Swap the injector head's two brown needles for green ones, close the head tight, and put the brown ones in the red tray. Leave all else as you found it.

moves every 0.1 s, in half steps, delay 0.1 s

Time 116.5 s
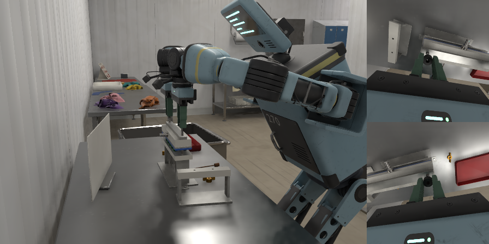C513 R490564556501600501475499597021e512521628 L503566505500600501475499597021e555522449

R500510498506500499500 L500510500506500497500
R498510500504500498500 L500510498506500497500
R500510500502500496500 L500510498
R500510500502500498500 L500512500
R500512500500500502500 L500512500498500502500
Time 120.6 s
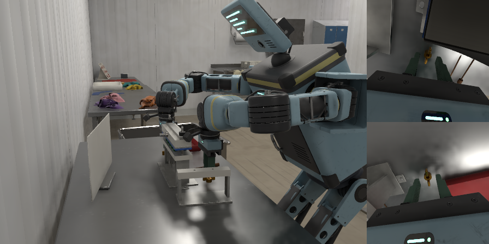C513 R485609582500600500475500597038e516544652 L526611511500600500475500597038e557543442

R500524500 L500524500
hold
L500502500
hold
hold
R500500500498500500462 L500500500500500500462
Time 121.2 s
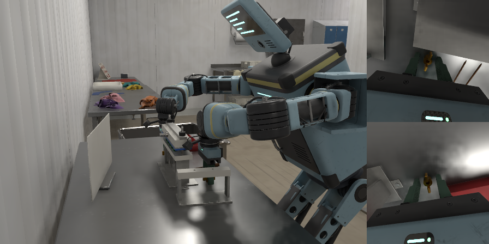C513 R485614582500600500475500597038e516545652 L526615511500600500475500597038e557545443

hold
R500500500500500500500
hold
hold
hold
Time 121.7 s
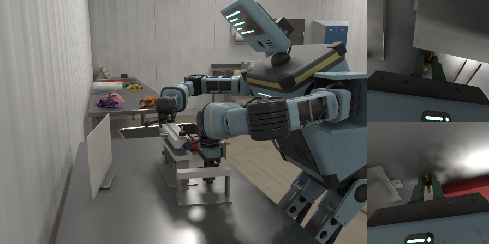C513 R485614582500600500475500597019e516545652 L526616511500600500475500597019e557545443

R500488500 L500488500
R500466500 L500466500
R498438500 L500440500
R500414500 L502418500
R500402500e502452502 L502404500e508442497
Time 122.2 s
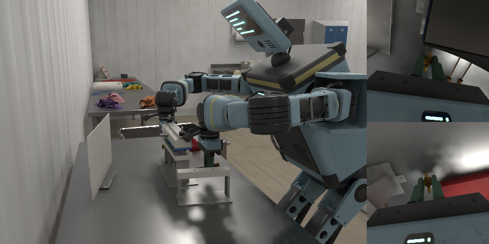C513 R484601582500600499475501597019e516540653 L526604511500600500475500597019e558539442

R500396500 L500398500
R498398500 L500400500
R498398498 L500400500
R500398496 L498400500
R501398490e502452482 L496400500
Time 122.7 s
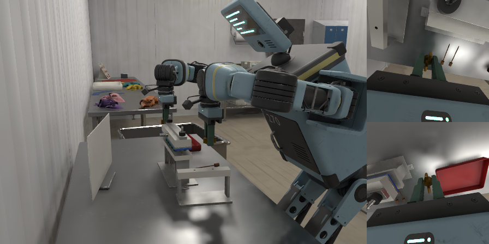C513 R485574582500600499475501597019e517528652 L525576511500600500475500597019e560525442

R505410470e497452468 L480410494
R511430441e489460447 L455426486
R515458417e482470428 L428450479
R517482403e481480420 L410476476
R516504415e484492430 L418502477
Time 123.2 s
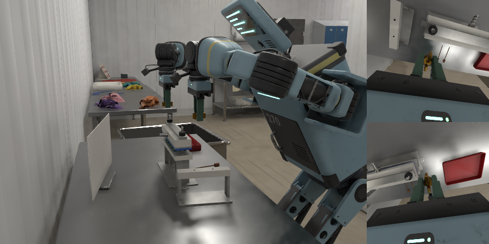C513 R488558565500600500475500597019e514518636 L512559507501600500475500597019e558518448

R512518437 L439520483
R507522464 L465522491
R503512486 L486512497
hold
L500502500
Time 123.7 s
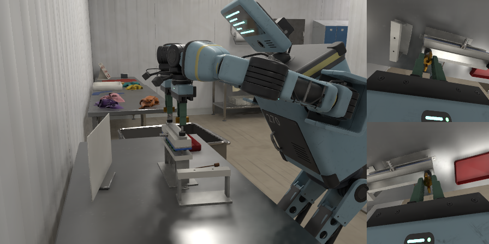C513 R490561556500600500475500597019e512519629 L503563505500600500475500597019e555520450

hold
R500502500 L500502500
R502506500 L500506500
R502508500 L502508500
R500510500 L502510500
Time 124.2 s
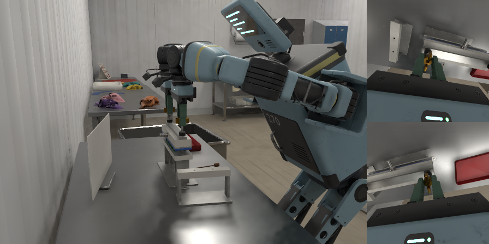C513 R490562556500600500475500597019e512520629 L503564505500600500475500597019e555521450

R500510500 L500510500
R500510500 L498510500
R500508500 L500510500
R500508500 L500510500
R500510500 L500508500
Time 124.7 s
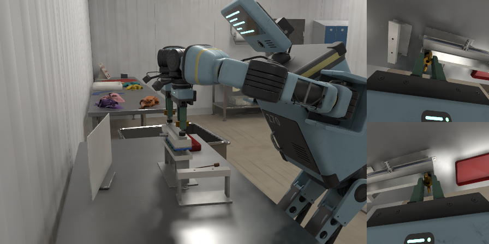C513 R490564556500600500475500597019e512521630 L503566505500600500475500597019e555522449

R500510500 L500510500
R500508500
hold
hold
R502502500500500500531 L502500500500500500531
hold
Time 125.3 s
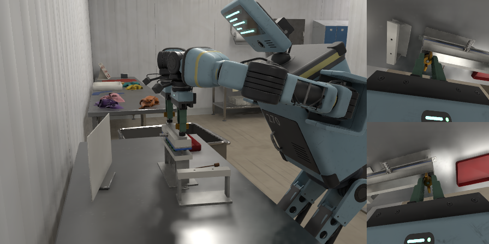C513 R490566556500600500475500597019e512522630 L503568505500600500475500597018e555523449

hold
hold
hold
hold
R498496502 L498496500
R488484505 L488484505
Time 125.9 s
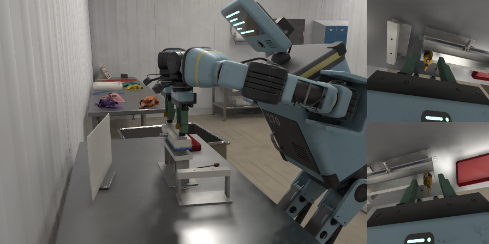C513 R490566556500600500475500597050e512522630 L503568505500600500475500597049e555523449

R479472510 L477474512
R473480516 L470480517
R470494519 L470494519e485488533
R474502526 L478500524e487492529
R483500531 L487500531
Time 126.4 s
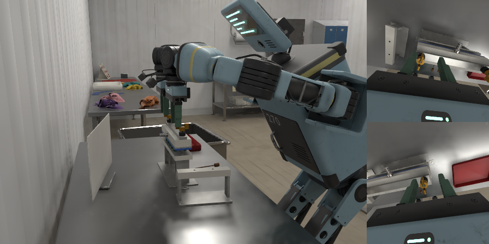C513 R484562560500600499475501597050e512521631 L497564508500600500475500597049e551520457

R497500534 L499500534
R509500537 L511500537
R527500533e511492535 L529500533
R542500522 L544500520
R548498500 L549500496
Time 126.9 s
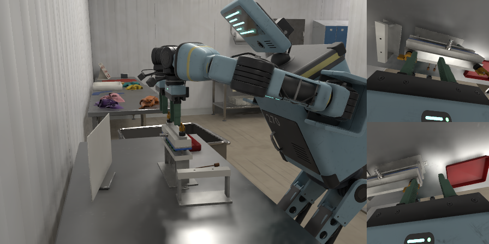C513 R486562568500600499475501597050e514521640 L499564516500600500475500597050e550519459

R544498478 L542500476
R526500458 L522500458
R504502450 L500500450
R480502454500500498500 L476500456
R460500470 L458502470
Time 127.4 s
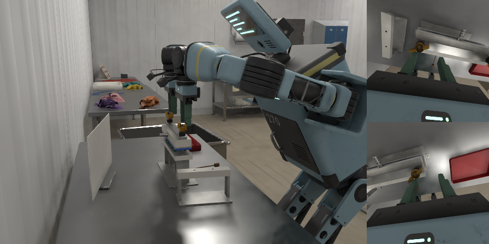C513 R492562561500600500475500597049e513520633 L505564509500600500476500597049e555521451

R450502496 L450502498
R454502522 L456502524
R474502542 L476500544
R496500550 L498500550
R520500544 L522500544e497488514
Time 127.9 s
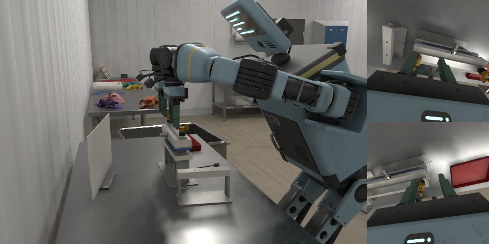C513 R483562563500600500476501597050e513522635 L496564512501600500475500597050e550521460

R540500530 L540500530
R548500504e508490519 L548498502
R548500482 L548500480
R529498462 L528500460
R508500451 L504500452
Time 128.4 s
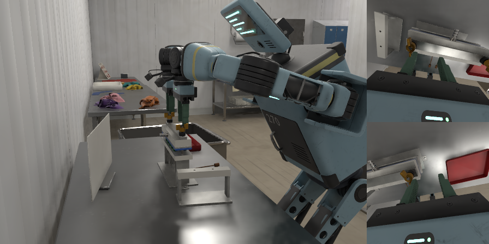C513 R492563566500600500476500597049e514520638 L506564514500600500476500597049e553520453

R484500452 L480500454
R463500465 L461502466
R451500492 L451502492
R450502516 L452502518
R469502537 L472500540
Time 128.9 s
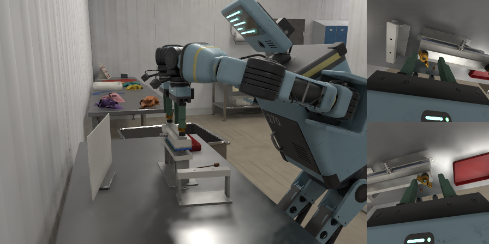C513 R486563559501600500475500597050e512521630 L498565507501600500475500597050e552521455

R492500549 L494500550
R518500546 L520500546
R537500535 L539500536
R547500510e510490525 L547500510
R547500486 L548500484
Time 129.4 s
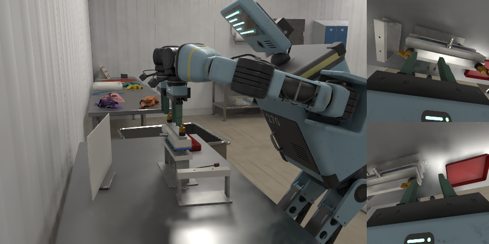C513 R487563569500600500476500597050e514521640 L501565517500600500476500597049e550521458

R533500465 L532498461
R512500451 L510500451
R488500453 L484500454e514498479
R467500463500498500500 L465500465
R453502488 L453500488
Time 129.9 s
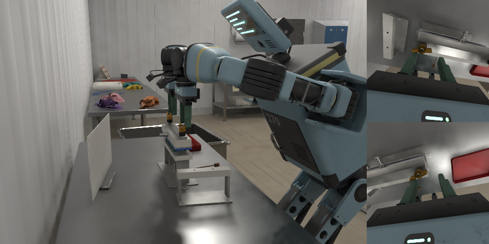C513 R491563560500600500476500597050e513520631 L504565508500600500475500597049e554521451

R449502511 L451502514
R465502535 L467502537500502500500
R486500547 L490500549500502502500
R512500547 L516500548
R533500537500498500500 L535500537
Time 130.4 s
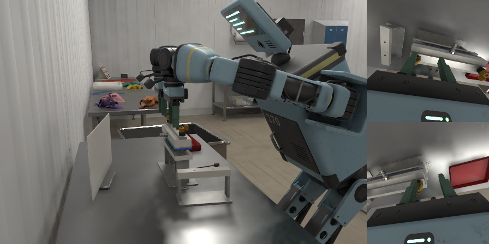C513 R483563565500600500475500597050e513522637 L496565513500600500476500597050e550521460

R545500514 L547500512500502500500
R549500490e505488507 L549500488
R537500469e498486480 L535500465
R518498453500498500500 L514500453
R492500451 L488500453
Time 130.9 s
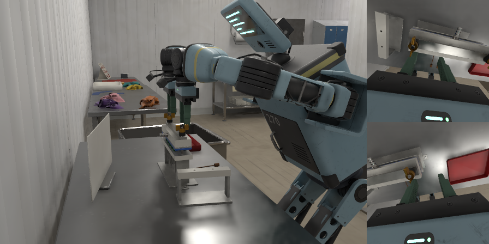C513 R492563565500600500475500597049e514520637 L506565513499600500477500597049e554521452

R471500459 L469500461
R455502482 L455500482500500500500
R449502504500502500500 L451502506500504500500
R467502515500514500500 L468502517498518500500
R488500517500530500500 L488502517498530502500
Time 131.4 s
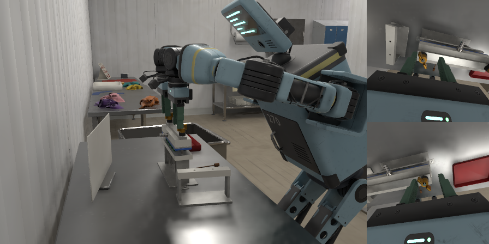C513 R485563559501600500475500597050e512521630 L498565507501600500479500598050e552522455

R498500522500538502500 L500500520500536502500e497498508
R500500526500540502500 L504500526502538502500e497494508
R501500532502538500500 L505500533502538502500
R505500535502536500500 L511500535502536500500
R509500535502532500500 L515500537502534500500
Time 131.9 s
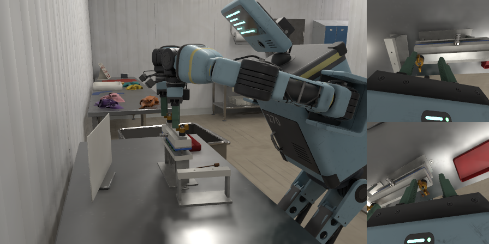C513 R485563561500600499507501600052e513521635 L498565510500600499511501599052e551521457

R511500539504528500500 L516500542504530500500
R509500537504518500500 L514498539504520498500
R507500531504508498507 L513498535504510498507
L511498535506504499500
hold
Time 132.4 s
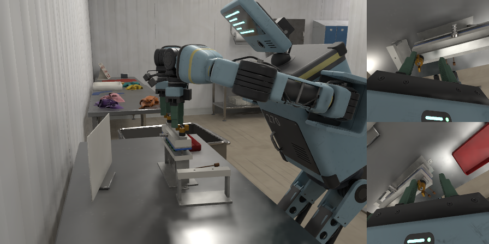C513 R486563563499600497523503597054e514520637 L499565511499600497526503596054e551521457

hold
hold
R501498510506500499518 L506498519
R499492494e497484468 L502494502506502499500
R504470474502496500500 L501472494506496499500
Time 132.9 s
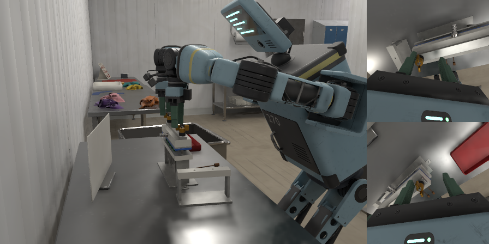C513 R486563564500600499523501597072e514519635 L499565510500600498527502596052e551522456

R521452472502492500500 L505450486504490500500
R552462474500488500500 L518452477502484500500
R579486471500486500500 L533472469500482500500
R595498466500484500500 L550480454500480500500
R601500465500484500500 L563480441500478500500
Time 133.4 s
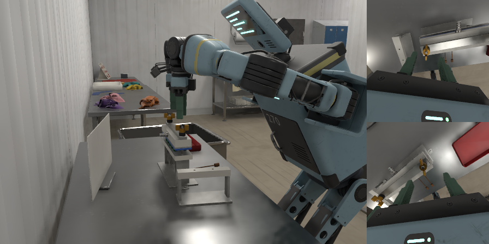C513 R501556555499600500512500599072e514514630 L506556503500600500513500599050e557518449

R603500467500486498500e504482480 L572478436500476500500e560490431
R605504467500486498500e504480472 L574478436500476498500e564490433
R601516469500484498500e501488466 L574478436500476498500e566494440
R593532470500482498500 L572480436500478498500e569498442
R575558475500482500500 L570480438500478500500e573498446
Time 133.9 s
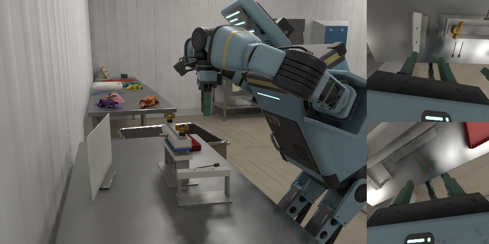C513 R528560547500600500497500600072e515511622 L525550486499600500491500600050e575517431

R556582481500482500500 L570480440500478500500
R533600491500482498500 L561482447500480498500
R514606497498484498500 L546486460500484498500
R502608500498486498500e485556493 L524492478
R500604500500488500500
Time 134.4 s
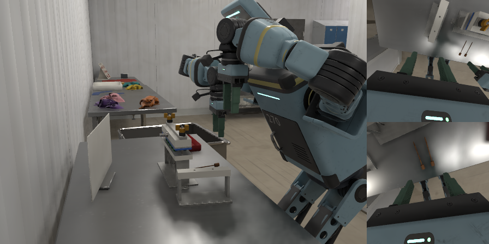C513 R536586544500600500482500598072e510524617 L539546474499600500475500597050e589518422

R500588502500488500500
R502568502500490500500
R500536500
hold
hold
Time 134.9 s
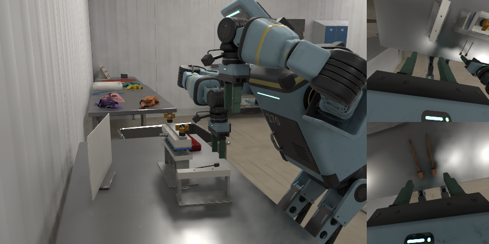C513 R536600544500600500475500597072e509532615 L539546474500600500475500597050e589518422

hold
hold
R500526500498500500500
R502548498
R502552498
R500540498
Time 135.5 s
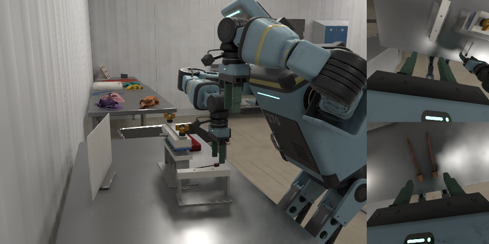C513 R536608544500600499475501597072e508537614 L539546474500600500475500597050e589518422

R502534500e498512496
R500526500
R500514500
R500504500
hold
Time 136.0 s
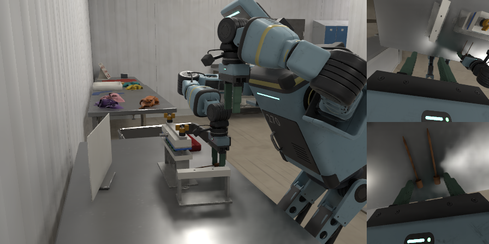C513 R537614544500600499476501597072e508539613 L539546474500600500475500597050e589518422

hold
R500500500500500500460
R500500500500500500460
R500500500500500500460
R500500500500500500470
hold
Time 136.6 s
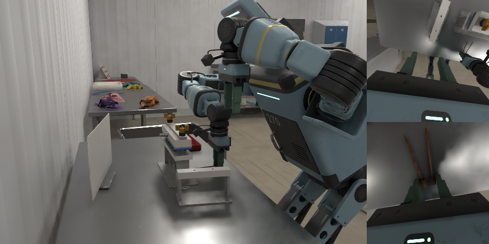C513 R537614544500600499476501597027e508539613 L539546474500600500475500597050e589518422

hold
hold
hold
R500500500500500500505
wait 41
R500488500
R500466502
R495448516
R484438541
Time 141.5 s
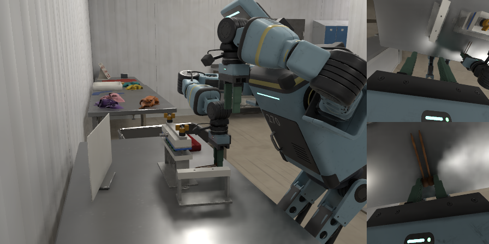C513 R536609544500600499475501597027e508536615 L539546474500600500475500597050e589518422

R476448568
R470474590500498500500
R467492599e522494614
R465500599502498500500e528494611
R465500597
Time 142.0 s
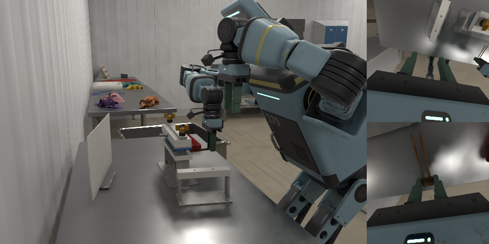C513 R529600565500600499474501597027e513532643 L539546474500600500475500597050e589518422

R467500599
R465498601500498500500
R467500601e563508600
R467500599
R465498597502498500500
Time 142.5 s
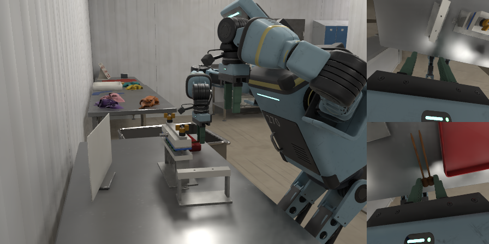C513 R520600592500600499473501596027e529534671 L539546474500600500475500597050e589518422

R468500590
R473500576
R481500553
R492500523
hold
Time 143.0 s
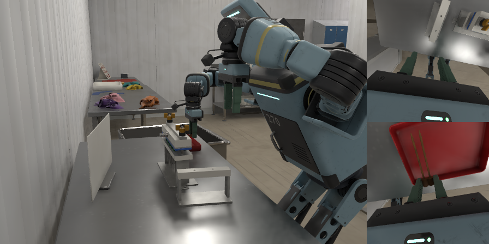C513 R513600612500600499472501596027e542538683 L539546474500600500475500597050e589518422

hold
hold
R500522500
R500542502500498500500
R498548502e494508495
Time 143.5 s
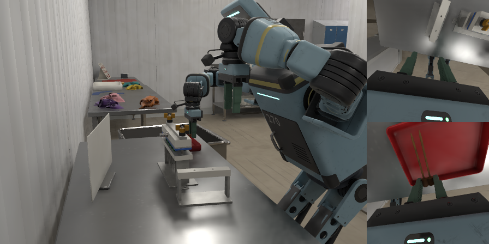C513 R513603612500600500472500596027e541539683 L539546474500600500475500597050e589518422

R498544500e493504493
R500532500
R502524500
hold
hold
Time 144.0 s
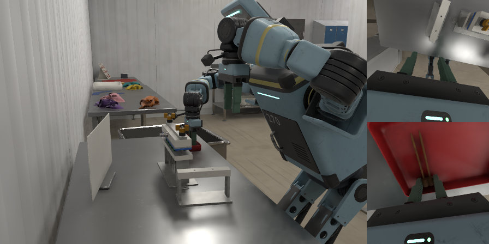C513 R513612612500600500471500596027e540541682 L539546474500600500475500597050e589518422

hold
R500500500
R500500500500500500518
hold
hold
hold
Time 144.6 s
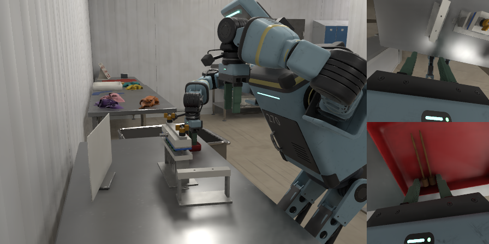C513 R513612612500600500471500596045e540541682 L539546474500600500475500597050e589518422

R500496500
R500476500
R498452500
R498428500 L500500500
R500412500
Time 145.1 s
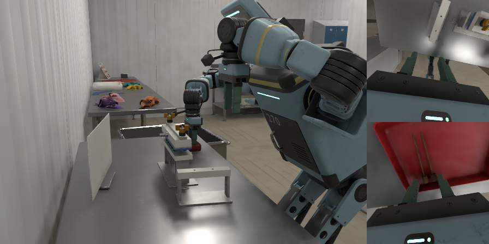C513 R512605612500600500471500596045e541538683 L539546474500600500475500597050e589518422

R500406500
R500408500
R498424500e502472498
R498444500
R500470500
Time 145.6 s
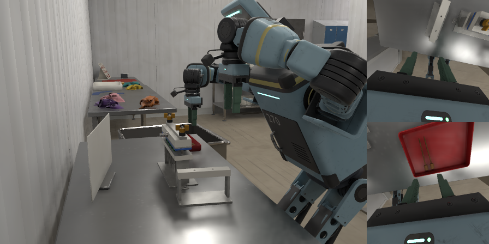C513 R513582612500600499471501596045e543532683 L539546474500600500475500597050e589518422

R500490500
hold
hold
hold
hold
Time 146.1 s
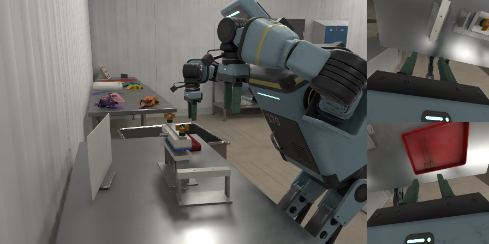C513 R513580612500600500471500596045e542531683 L539546474500600500475500597050e589518422

hold
hold
hold
hold
hold
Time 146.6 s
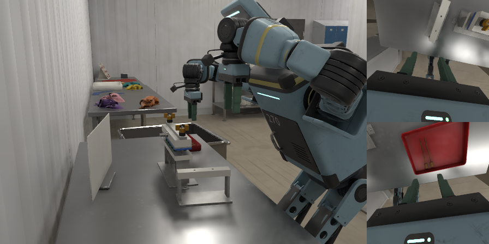C513 R513580612500600500471500596045e542531683 L539546474500600500475500597050e589518422

done
